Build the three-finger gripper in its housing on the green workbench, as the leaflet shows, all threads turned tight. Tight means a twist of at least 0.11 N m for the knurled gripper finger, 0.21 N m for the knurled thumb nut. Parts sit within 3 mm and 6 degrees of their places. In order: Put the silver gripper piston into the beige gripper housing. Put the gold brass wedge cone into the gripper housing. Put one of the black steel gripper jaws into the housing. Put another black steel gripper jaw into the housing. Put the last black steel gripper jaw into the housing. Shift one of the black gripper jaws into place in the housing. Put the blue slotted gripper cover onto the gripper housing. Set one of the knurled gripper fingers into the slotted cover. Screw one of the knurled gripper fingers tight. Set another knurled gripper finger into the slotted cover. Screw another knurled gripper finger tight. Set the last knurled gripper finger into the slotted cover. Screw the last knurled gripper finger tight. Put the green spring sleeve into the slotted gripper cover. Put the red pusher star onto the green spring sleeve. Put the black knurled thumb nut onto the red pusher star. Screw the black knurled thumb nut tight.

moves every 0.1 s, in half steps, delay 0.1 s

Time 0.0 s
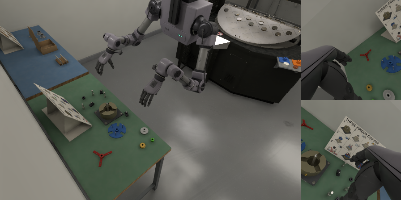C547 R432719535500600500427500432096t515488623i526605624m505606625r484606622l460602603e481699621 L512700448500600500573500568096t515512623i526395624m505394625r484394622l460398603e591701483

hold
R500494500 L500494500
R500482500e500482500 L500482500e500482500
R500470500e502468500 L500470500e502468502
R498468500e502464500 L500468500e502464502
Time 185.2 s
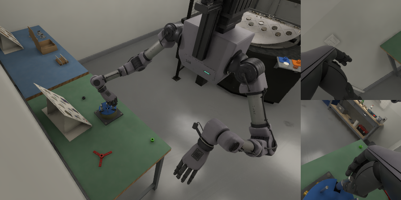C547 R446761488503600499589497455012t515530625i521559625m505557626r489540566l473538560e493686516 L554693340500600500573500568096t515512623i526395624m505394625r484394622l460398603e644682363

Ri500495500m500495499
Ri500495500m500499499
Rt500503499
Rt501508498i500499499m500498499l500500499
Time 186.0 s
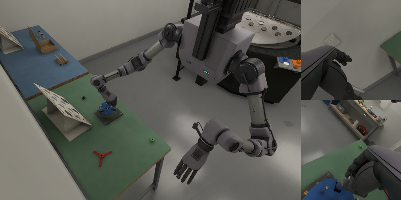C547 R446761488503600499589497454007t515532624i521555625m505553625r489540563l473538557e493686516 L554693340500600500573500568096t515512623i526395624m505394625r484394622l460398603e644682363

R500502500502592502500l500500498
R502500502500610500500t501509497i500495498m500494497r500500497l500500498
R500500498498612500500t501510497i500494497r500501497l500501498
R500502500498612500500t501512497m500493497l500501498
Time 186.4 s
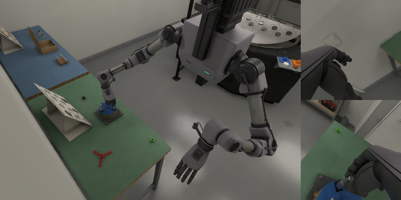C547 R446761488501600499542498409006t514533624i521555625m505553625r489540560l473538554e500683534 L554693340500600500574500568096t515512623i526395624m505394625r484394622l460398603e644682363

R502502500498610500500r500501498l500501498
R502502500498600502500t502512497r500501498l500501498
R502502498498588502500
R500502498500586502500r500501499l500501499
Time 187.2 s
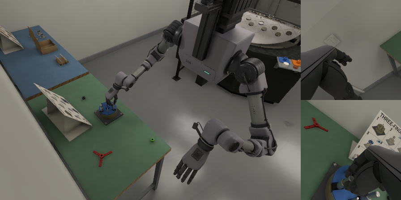C547 R446761488500600498417499444006t514533624i521555625m505553625r488542556l472540551e527686549 L554693340500600500573500568096t515512623i526395624m505394625r484394622l460398603e644682363

R498500498502608502500
R498500500502610502500
R498502500504614502500
R498500500504612500500
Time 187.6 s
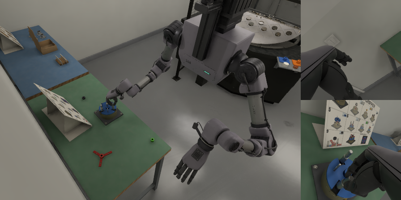C547 R445761488499600499402499521006t514533625i521555625m505553625r488542556l472540551e537698532 L554693340500600500573500568096t515512623i526395624m505394625r484394622l460398603e644682363

R500500500502612500500
R500500500502612500500
R500500500504612498500
R500500500504614498500
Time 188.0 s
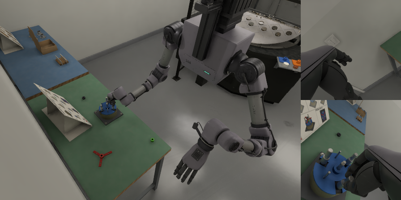C547 R445761488499600501449499586006t514533625i521555625m505553625r488542556l472540551e531703510 L554693340500600500573500568096t515512623i526395624m505394625r484394622l460398603e644682363

R500500500502614498500
R500500500502606498500
R500500500502570498500
R500500500502528498500
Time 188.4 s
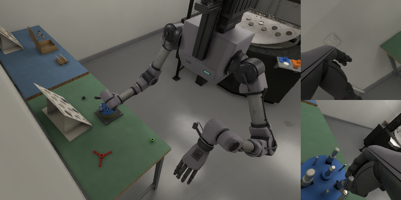C547 R445761488500600502524498597006t514533625i521555625m505553625r488542556l472540551e514699496 L553693340500600500573500568096t515512623i526395624m505394625r484394622l460398603e644682363

Rt503510497i500495499r500501500
Rt503509498i500496499m500494497
Rt502507498i500497499m500496498
Rt500503499i500499499m500498499
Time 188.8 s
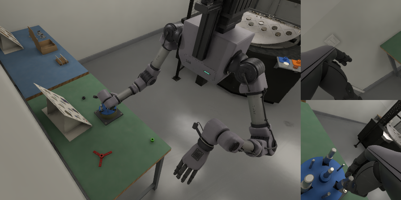C547 R446761489501600502530497595006t515533625i521555625m505553625r488543556l472540551e511698495 L554693340500600500573500568096t515512623i526395624m505394625r484394622l460398603e644682363

R500500500500498500500t499500500i500500499m500501500r500499500
R500500500500492500500t499500500
R500500500500482500500t500499500i500501500m500501500
R500502498500450500500i500501500m500501500
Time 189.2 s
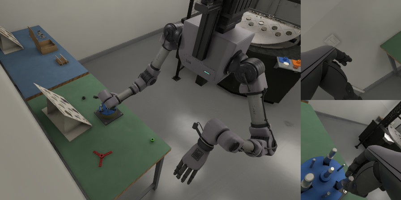C547 R446761489501600503526497597009t514531625i521556625m505555626r488542556l472540551e511698495 L554693340500600500573500568096t515512623i526395624m505394625r484394622l460398603e644682363

R498502498498412500500t500497500i500503500m500503500
R502502498500396500500t500496499i501506500m500507499r500499502l500499502
R500500500500390502500t500497500m500508500r500499505l500499504
R500500498500388502500t501500500r500498506l501498505
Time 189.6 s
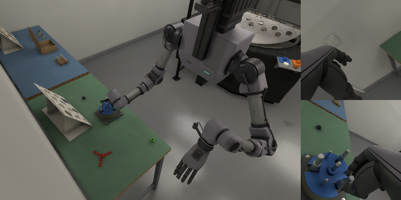C547 R445761488500600502463498593017t514528624i522561625m505560625r488541557l472539552e523702501 L554693340500600500573500568096t515512623i526395624m505394625r484394622l460398603e644682363

R500498498498390502500t501502500m500502500r500499506l500499505
R502498498498392502500r500499505l500499504
R502500498498392502500t500502500l500500503
R502500498498392502500r500500502
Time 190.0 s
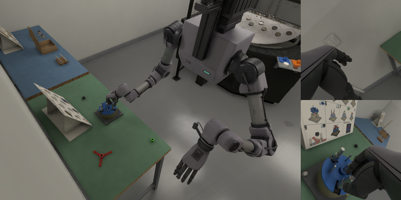C547 R445762488499600502407498537018t515529624i522563625m505563625r489540565l473538558e536701520 L554693340500600500573500568096t515512623i526395624m505394625r484394622l460398603e644682363

R500498500496390500500
R502498500496394500500
R502498500496396500500i500501500
R502498500496404500500
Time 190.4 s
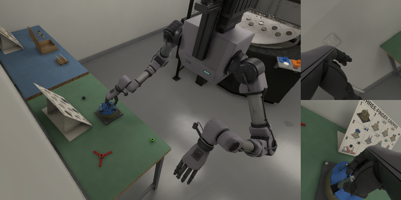C547 R446762488499600500408499460017t515530624i522563625m505563625r489540566l473538559e534693541 L554693340500600500573500568096t515512623i526395624m505394625r484394622l460398603e644682363

R500498502498412500500
R500498502498416500500
R500498500498414498500
R498498500498412498500
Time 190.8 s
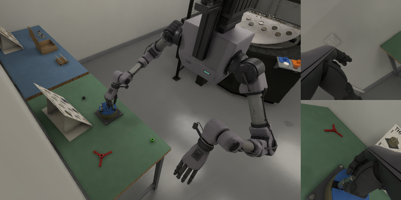C547 R447762488499600499453499412018t515530624i522564625m505563625r489540566l473538559e521682551 L554693340500600500573500568096t515512623i526395624m505394625r484394622l460398603e644682363

R500496500498408498500
R500496500496398498500
R498496500496392498500
R500496498498388498500
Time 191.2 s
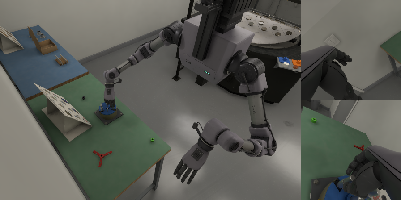C547 R446762488500600498522498402018t515530624i522564625m505563625r489540566l473538559e506680546 L554693340500600500573500568096t515512623i526395624m505394625r484394622l460398603e644682363

R500498500500390496500
R500498500502392496500
R500496498500420496500
R502496498500460498500
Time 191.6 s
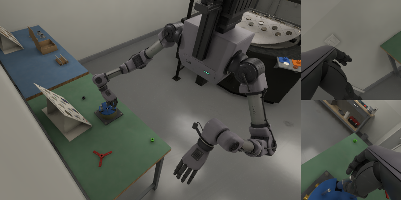C547 R446762488502600498585497447018t515530624i522564625m505563625r489540566l473538559e495686522 L554693340500600500573500568096t515512623i526395624m505394625r484394622l460398603e644682363

R502498500502490498500
R502500500
Ri500501500
Ri500498500m500496500
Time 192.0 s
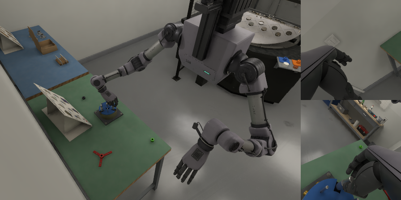C547 R447761488503600498589496455018t515530625i522564625m505563625r489540566l473538559e493686516 L554693340500600500573500568096t515512623i526395624m505394625r484394622l460398603e644682363

Ri500497500m500495500
Ri500496500m500495500
Ri500496500m500495500
Ri500496500m500495500
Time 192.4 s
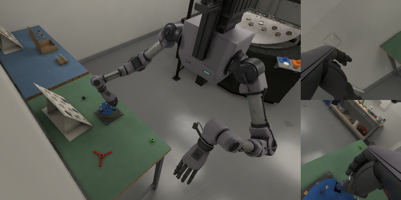C547 R447761488503600498589496455014t515530625i522561625m505558625r489540566l473538559e493686516 L554693340500600500573500568096t515512623i526395624m505394625r484394622l460398603e644682363

Ri500496500m500495500
Ri500496500m500495500
Ri500496500m500499500
Ri500496500
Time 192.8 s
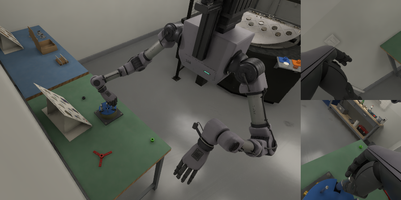C547 R447761488503600498589496455010t515530625i521556625m505553626r489540566l473538559e493686516 L554693340500600500573500568096t515512623i526395624m505394625r484394622l460398603e644682363

Ri500496500
Rt500506499i500499500m500496499
Rt501510498i500498499m500494498r500500498l500500498
Rt501514496i500496497m500493496r500500497
Rt501511497i500496498m500494497r500500497l500500497
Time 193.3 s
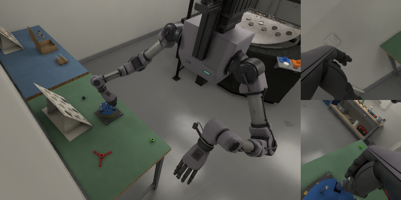C547 R447761488503600498589496455007t515531625i521554626m505553626r489540566l473538559e493686516 L554693340500600500573500568096t515512623i526395624m505394625r484394622l460398603e644682363

R500500500500528500500t500508498i500497499m500495498r500500497
R500500498502574500500m500495498r500500497l500500498
R500502502502602500500m500494497r500500497l500500498
R500502500500612500500t501509497i500496498r500500497l500500498
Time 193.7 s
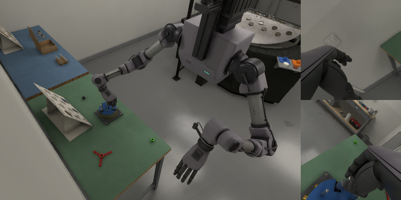C547 R446761488503600499576497435007t515532624i521554625m505553626r489540561l473538556e496685524 L553693340500600500574500568096t515512623i526395624m505394625r484394622l460398603e644682363

R500500500498614502500t502511497m500493496r500501497l500501498
R502502500498610502500i500496498l500501498
R502502500498604500500r500501498l500501498
R502502498498596500500t501511497r500501498l500501498
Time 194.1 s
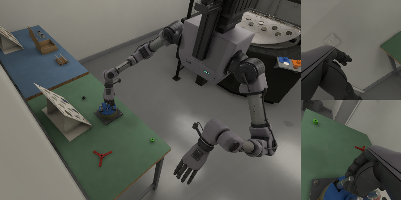C547 R446762488501600499504499400006t515532624i521554625m505553625r488541558l473539553e507679547 L554693340500600500573500568096t515512623i526395624m505394625r484394622l460398603e644682363

R502502498500588502500r500501499
R502500498500586502500
R502500498498586502500
R500500498500590502500
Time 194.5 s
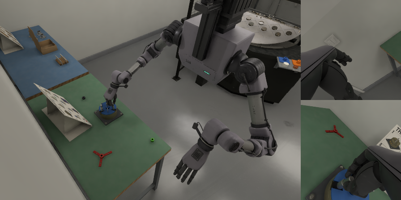C547 R446762488500600499441499419006t515532624i521554624m505553625r488542556l472540551e521683551 L554693340500600500573500568096t515512623i526395624m505394625r484394622l460398603e644682363

R500500498502596502500
R500500498502602502500
R498502500502608502500
R498500500502610502500
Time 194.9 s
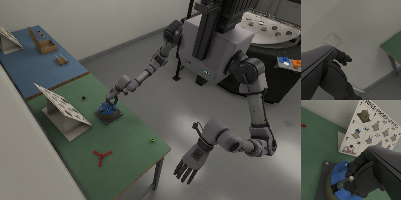C547 R446762488499600499403499477006t515532624i521554625m505553625r488542556l472540551e535693540 L554693340500600500573500568096t515512623i526395624m505394625r484394622l460398603e644682363

R498500500504612500500
R500500500504612500500
R500500500504610500500
R500500500502610500500
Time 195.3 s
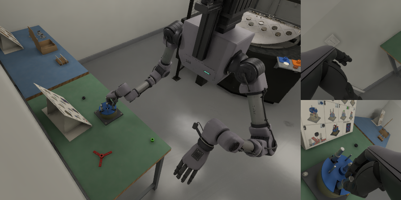C547 R445762488499600500417499556006t515532624i521554625m505553625r488542556l472540551e535702518 L554693340500600500573500568096t515512623i526395624m505394625r484394622l460398603e644682363

R500500500502614498500
R500500500502610498500
R500500500502614498500
R502500500504600498500
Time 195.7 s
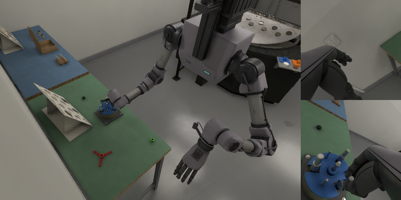C547 R445762488500600501484499599006t515532624i521554624m505553625r488542556l472540551e521702501 L554693340500600500573500568096t515512623i526395624m505394625r484394622l460398603e644682363

R500500500502556498500
R502500500500518498500
hold
Rt502508498i500497499m500494498r500501499l500501499
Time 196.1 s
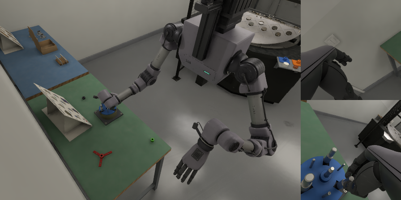C547 R446762489501600502530498595006t515532624i521554624m505553625r488542556l472540551e511698495 L554693340500600500573500568096t515512623i526395624m505394625r484394622l460398603e644682363

Rt501505499i500498500m500497499r500501500l500501500
Rt500501500i500499500m500499500r500499500l500500501
R498500500500496500500t499500500i500500499m500500499r500499501l500499501
R498500500500490500500t500500499i500501499m500501499l500499500
